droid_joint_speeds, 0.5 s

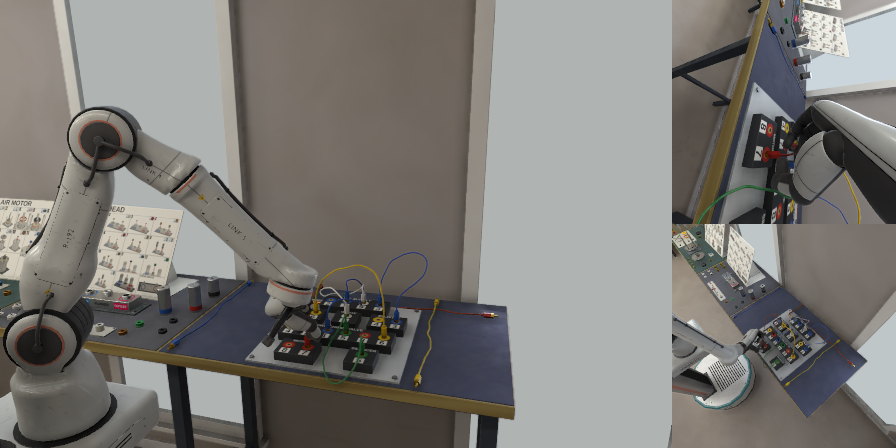R joints 60 16 124 -94 -66 16, 468 -328 914, 54 -31 -78, 50 87 0, 8, tips 24 46 155, 25 88 156, 9 62 103, -14 57 89, -30 55 80. Torso joints 499. Base. Camera -542 -717 1477, 92 28 -26, 29 -96 -2

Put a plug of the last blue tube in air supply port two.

[0.08, -0.43, 0.11, 0.12, -0.17, 0.52, 0.92, 0.000, 0.005, 0.000, 0.001, -0.005, 0.000, 0.001, -0.001, 0.003, 0.000, -0.001, 0.008, -0.002, 0.001, 0.006, 0.001, 0.000, 0.000, 0.000]
